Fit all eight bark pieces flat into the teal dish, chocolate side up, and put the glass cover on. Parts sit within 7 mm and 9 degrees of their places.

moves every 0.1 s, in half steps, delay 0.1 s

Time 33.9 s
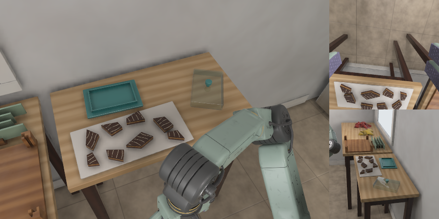C551 R510655296500600500412500452120e568638350

hold
B503501501
B511505502
B522511504
B532517507
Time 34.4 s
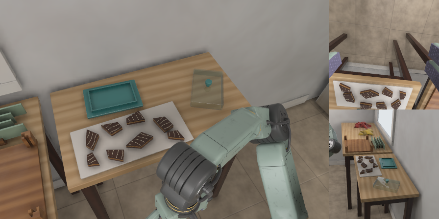C551 R506655298500600500413500451120e563638352

B542522509
B550526511
B556528512
B558529512
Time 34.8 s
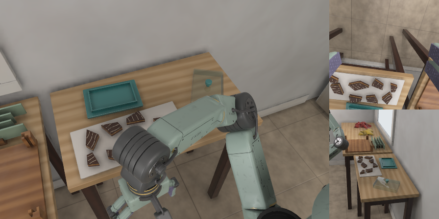C551 R485655307500600500414500449120e541638363

B559530512
B559531512
B556529512
B552526511
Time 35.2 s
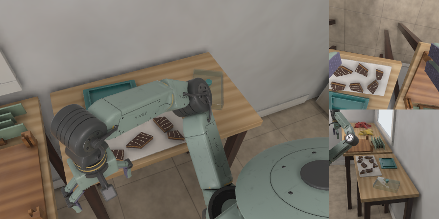C551 R459655318500600500416500446120e513638375

B544522509
B535518507
B525513506
B515508504
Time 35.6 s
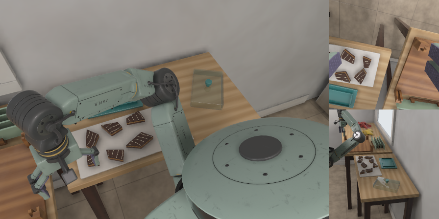C551 R443655324500600500417500444120e495638383

hold
hold
hold
hold
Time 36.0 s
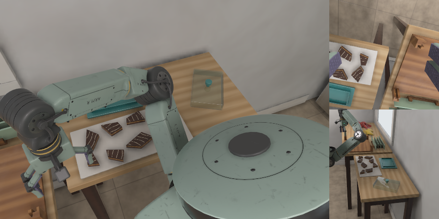C551 R442655324500600500418500443120e494638383

hold
hold
R500506506500512500460
R498514514500530500460
R499526527500556500460e530502512
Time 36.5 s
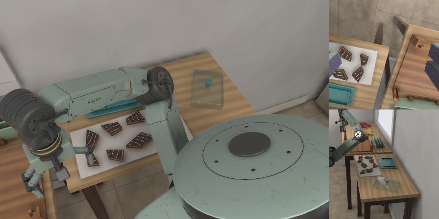C551 R441656325500600500414500449119e496637384

R499536535500578500460e539506517
R498546545500594500460e549504519
R495550548500600500460e542512522
R497550549499602502460e525532530
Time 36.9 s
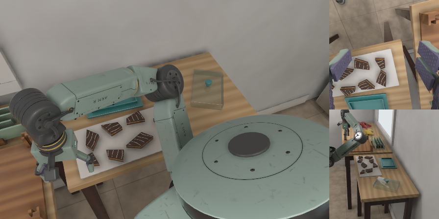C551 R441664333500600500400500504087e505639388

R497552549500606500465e526532528
R497550549500604500500e527528524
R498552547500606500500e532520519
R496552546500604500500e530522519
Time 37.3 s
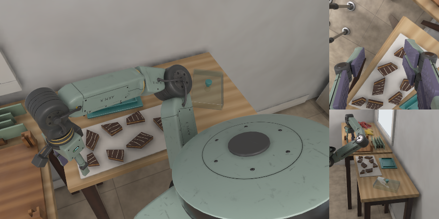C551 R440675343500600500431500572051e511645393

R497552549502602501500e526524517
R497554549502604501500e529520514
R497554549500604500500e529520514
R498556547500602500500e528518512
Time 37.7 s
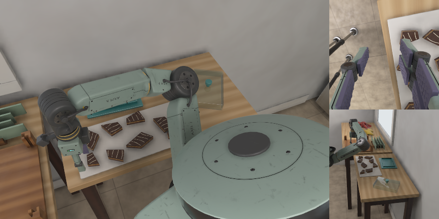C551 R440687354500600500500500600048e516650396

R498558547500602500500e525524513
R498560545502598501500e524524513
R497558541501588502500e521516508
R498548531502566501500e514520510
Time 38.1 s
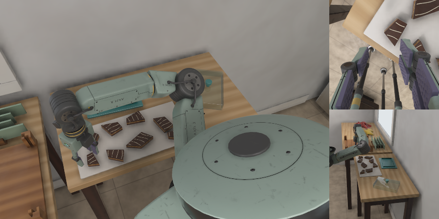C551 R439699363500600500565500576048e521654399

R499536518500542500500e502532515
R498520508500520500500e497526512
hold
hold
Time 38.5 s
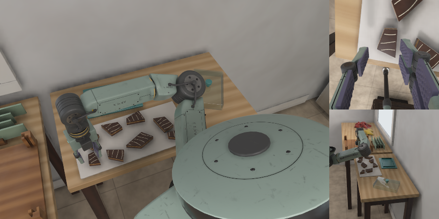C551 R439705367500600500583500555048e521658401

hold
R514486504500498500510
R532472511
R567468527
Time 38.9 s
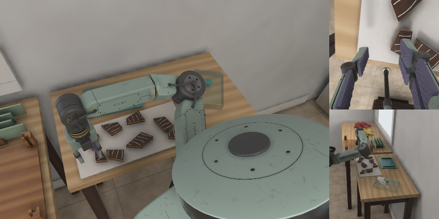C551 R441703367500600500583500556049e525658400

R600474537
R622482546
R634490549e645526471
R636498549e654510444
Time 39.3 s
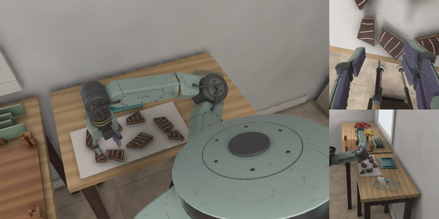C551 R462698375499600500583500556058e551662397

R638502550e653504423
R636506549501498498500e641502408
R633512551e628500396
R628518547e611508395
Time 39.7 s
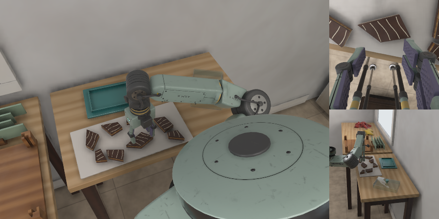C551 R491699386499600500582500557058e581663378

R617522542e588504397
R587526532e558506424
R552526520e532512459
R522518510501498498500
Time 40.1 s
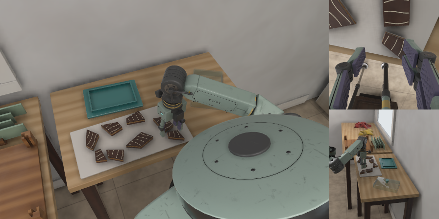C551 R512704393499600500582501557058e595666362

hold
hold
hold
R500514500
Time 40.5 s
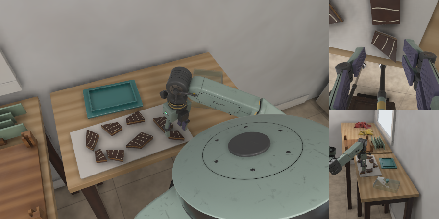C551 R514705394500600500582500557058e595666362

R500528500
R500532500
R500528500
R500520500
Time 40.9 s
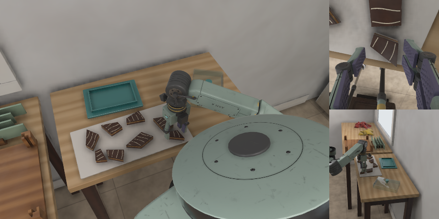C551 R514711394500600500582500557058e596669362

R500512500500500500484
hold
hold
hold
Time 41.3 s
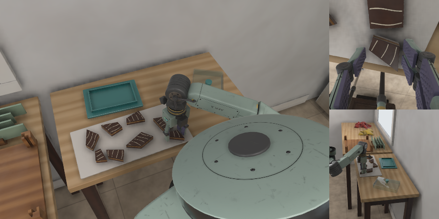C551 R514713394500600500582500557051e596669362

hold
R500500500500500500494
R500496500
R500480500
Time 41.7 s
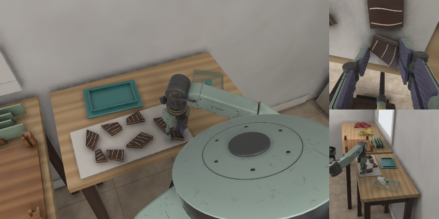C551 R514713394500600500582500557044e596669362

R497462505500504500500
R475454532500524500500
R449456565500544500500
R429466586500560500500
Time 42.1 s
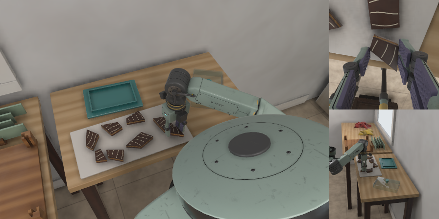C551 R511705398500600500588500548043e590661367

R419476600502568501500e415468578
R418486602502570501500e412486580
R418492604502572501500e409482569
R418494602504572501500e406494566
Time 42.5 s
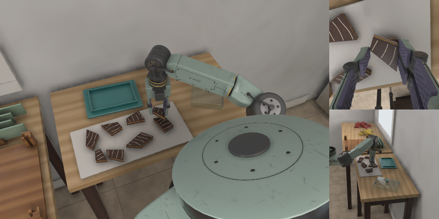C551 R494701419500600499600500502043e571655382

R416496604504574501500e399508566
R415504606502574501500e396506557
R418508604502572501500e389502549
R422512597504568501500
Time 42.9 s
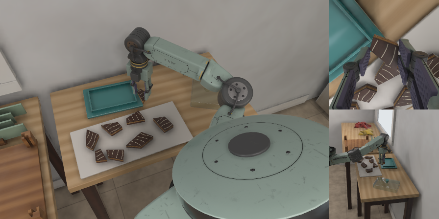C551 R477700441500600499587499451043e549656395

R430518589504564501500
R449524565502546501500
R471526540502526499500
R487518517502512501500
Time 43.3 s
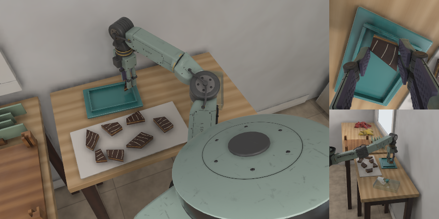C551 R464704457500600499562499421043e532658400

R497506505502504501500
hold
hold
R500514500
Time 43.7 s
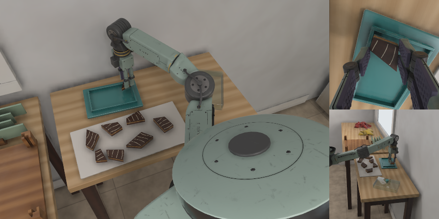C551 R463705458500600500559500419043e531659400

R500526500
R500530500
R500524500
R501516498
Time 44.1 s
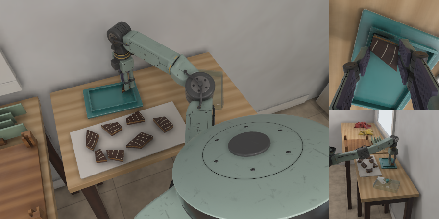C551 R463710458500600500559500419043e532661401

R502510499
R502504501
hold
hold
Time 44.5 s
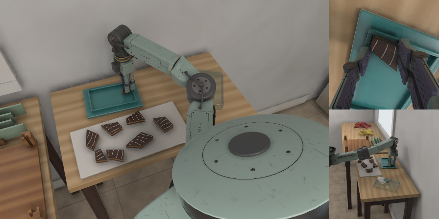C551 R463712458500600500559500419043e533661401

hold
R500500500500500500510
hold
hold
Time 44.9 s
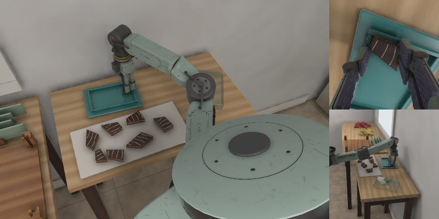C551 R463712458500600500559500419051e533661401

hold
R499490498
R500476494500496500500
R497462474500480500500
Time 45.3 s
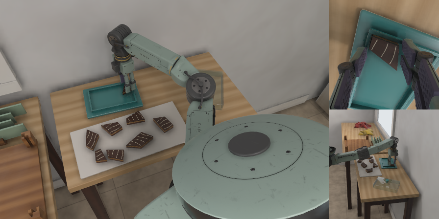C551 R463709457500600500560500420053e533660401

R492458444500454500500
R490462416500430500512
R488472399500418500500
R488482393498414499500
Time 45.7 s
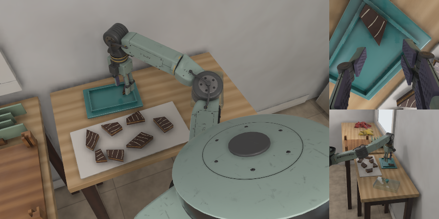C551 R461702442500600501588501453061e539656398

R486490391498410499500
R486496392498410499500
R486502391498408499500
R487508395498412499500
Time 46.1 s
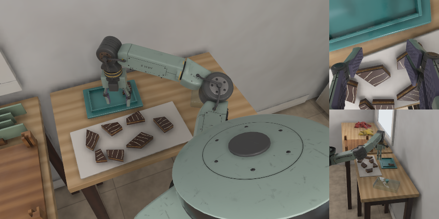C551 R458701419500600501599500516065e544656397

R487514397498416499500e503528511
R490520421498436499500
R493524448498456499500
R495520472498476499500
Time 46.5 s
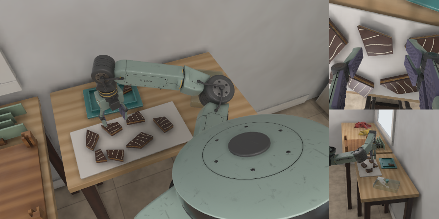C551 R456704403500600501580499560065e545661398

hold
hold
hold
R500516500
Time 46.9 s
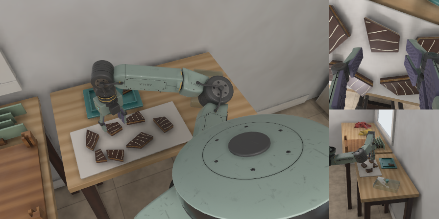C551 R456705401500600501577500563065e545662399

R500530500
R500532500
R500528500
R500520500
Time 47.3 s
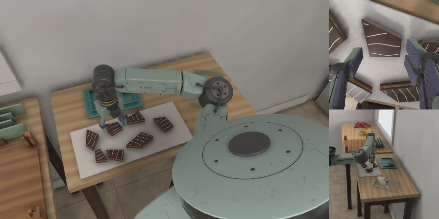C551 R456712401500600500578500563065e545665400

R500510500500500500484
R500504500
hold
hold
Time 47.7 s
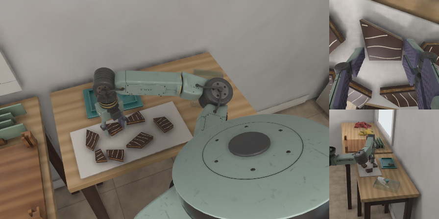C551 R456713401500600500578500563053e545665400

hold
R500500500500500500495
R500496500
R500480500
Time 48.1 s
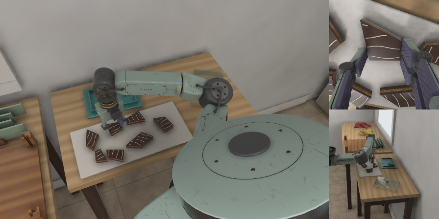C551 R456713401500600500578500563051e545665400

R499460504500494500500
R487452524500464500500
R475456545500428500500
R467470560498406499500e458506511
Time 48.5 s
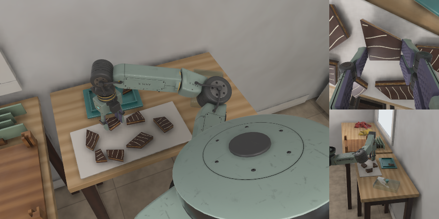C551 R454704406500600500559500581051e541664400

R466482565500398500500e457498507
R465488567502392501500e454508510
R465490567502392501500e455500506
R465494567502394501500e454492502
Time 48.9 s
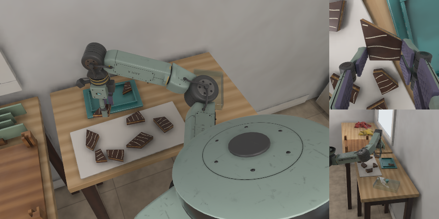C551 R446701420500600499487501599051e531665402

R465494567501392502500e451500503
R465498567501390502500
R465502569502390501500
R463504569502392501500
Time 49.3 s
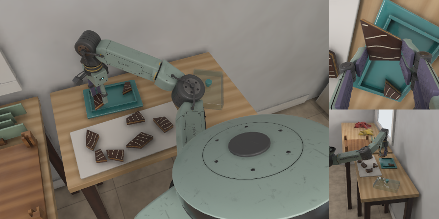C551 R439700434500600499420501560051e519666403

R463506567504394501500
R466512565504396501500
R469516560502404501500
R478520544502430501500
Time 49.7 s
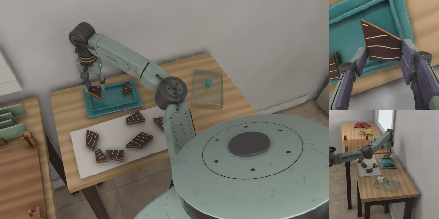C551 R432702447500600499400500491051e505668402

R486522527502456501500
R494516515502478501500
hold
hold
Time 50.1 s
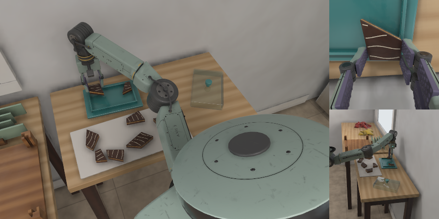C551 R430706451500600500404500471051e501670402

hold
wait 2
R500512500
R500524500
R500530500
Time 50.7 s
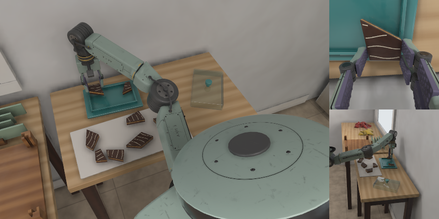C551 R430707451500600500404500471051e502671403

R500524500
R500516500
R500510500
hold
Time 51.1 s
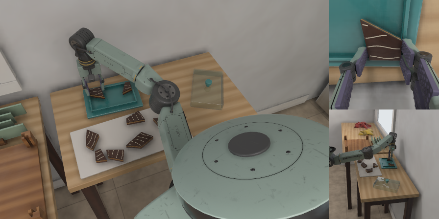C551 R430712451500600500404500471051e503673403

hold
hold
R500500500500500500510
hold
hold
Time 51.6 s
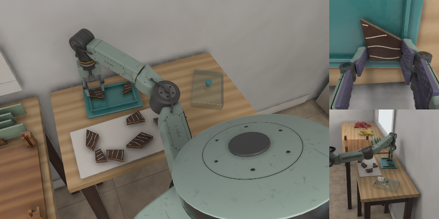C551 R430712451500600500404500471053e503673403

hold
hold
hold
R502490499500502500500
R504474493500504500500
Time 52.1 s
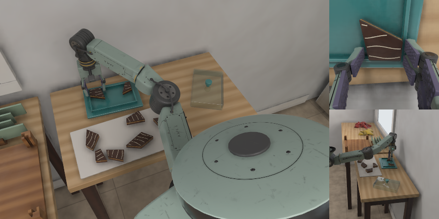C551 R430712451500600500404500471061e503673403

R512460470502520501500e527470499
R525458432500546500500e565458499
R537466402500568500489
R546476384498578499500
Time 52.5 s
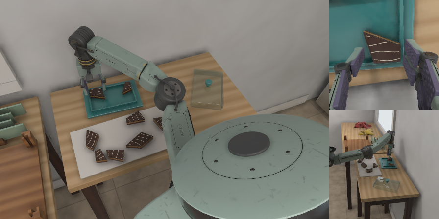C551 R434704442500600501400500493061e515666403

R548484376498584499500
R548488376498586499500
R546492378498582501500
R548496376496584501500
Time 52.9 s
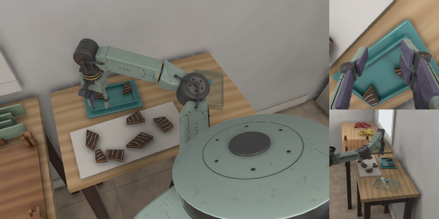C551 R443701416500600502414499551050e532659400

R548500378496584499500
R546502378496584499500e549480480
R546508378496584499500e540500490
R544514383498580501500e535504493
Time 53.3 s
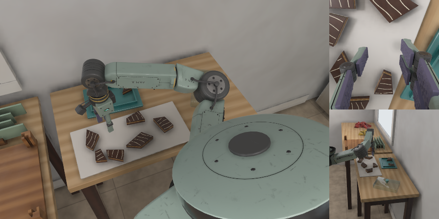C551 R453701391500600501458499591050e543655396

R535518408498564499500e527498493
R524520436496542499500e512514503
R514518462496524499500e501524511
R504510485498510499500e502516509
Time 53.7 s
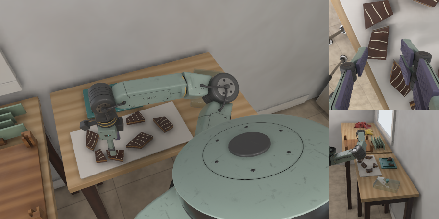C551 R460705374500600501496499600050e546657396

Re499506504
R500500500
hold
R499508502
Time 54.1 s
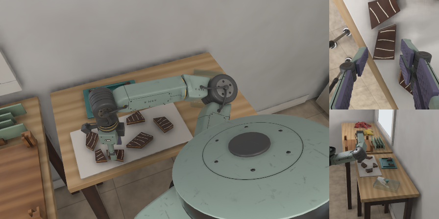C551 R460705373500600500499500600050e546657396

R500520500
R500530500
R500530500
R500524500
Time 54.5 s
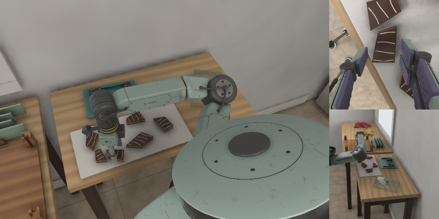C551 R460710373500600500499500600050e546659397

R500514500
R500508500500500500484
hold
hold
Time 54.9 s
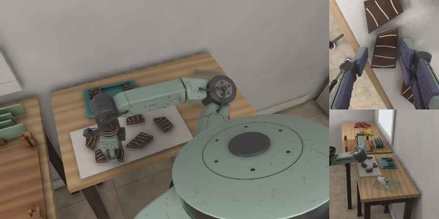C551 R460713373500600500499500600046e546660398

hold
hold
hold
R500488500500500500496
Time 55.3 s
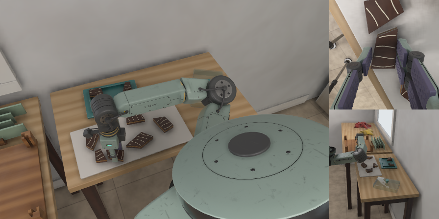C551 R460713373500600500499500600036e546660398

R500468500
R503454526500512500500
R506452568500534500500
R511460606500554500500
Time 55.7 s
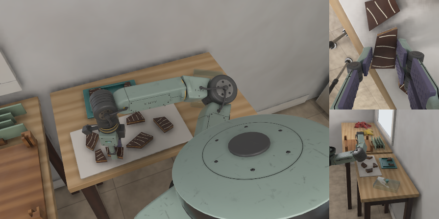C551 R460706377500600500505500600036e548657396

R512472625500566500500
R514484632502570501500
R515490637502572501500
R513496636502570501500
